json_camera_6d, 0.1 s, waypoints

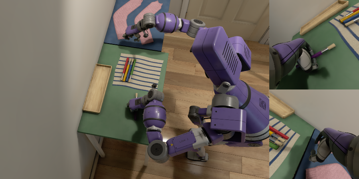R -18 -318 1647, 2 43 90, -98 -19 11, 16, tips 17 25 106, 17 68 108, 7 44 74, -10 41 66. L 8 109 1510, 2 44 90, 100 -1 -2, 4, tips 18 -33 106, 19 -60 107, 7 -44 72, -10 -40 64. Base. Camera 1402, -2 -43 -90
{"right": {"position": [-0.018, -0.318, 1.647], "rotation": [-0.216, 0.882, -0.419, -0.976, -0.186, 0.111], "gripper": 0.016, "thumb": [0.017, 0.025, 0.106], "index": [0.017, 0.068, 0.108], "middle": [0.007, 0.044, 0.074], "ring": [-0.010, 0.041, 0.066]}, "left": {"position": [0.008, 0.109, 1.510], "rotation": [0.001, -0.899, 0.439, 1.000, -0.007, -0.017], "gripper": 0.004, "thumb": [0.018, -0.033, 0.106], "index": [0.019, -0.060, 0.107], "middle": [0.007, -0.044, 0.072], "ring": [-0.010, -0.040, 0.064]}, "base": [0.000, 0.000, 0.000]}

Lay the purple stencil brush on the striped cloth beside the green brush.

{"right": {"position": [-0.018, -0.318, 1.647], "rotation": [-0.216, 0.882, -0.418, -0.976, -0.189, 0.106], "gripper": 0.016, "thumb": [0.017, 0.026, 0.107], "index": [0.017, 0.068, 0.108], "middle": [0.007, 0.044, 0.074], "ring": [-0.010, 0.041, 0.066]}, "left": {"position": [0.008, 0.104, 1.501], "rotation": [0.002, -0.899, 0.439, 1.000, -0.007, -0.018], "gripper": 0.000, "thumb": [0.018, -0.035, 0.104], "index": [0.019, -0.057, 0.106], "middle": [0.007, -0.044, 0.069], "ring": [-0.010, -0.040, 0.061]}, "base": [0.000, 0.000, 0.000]}
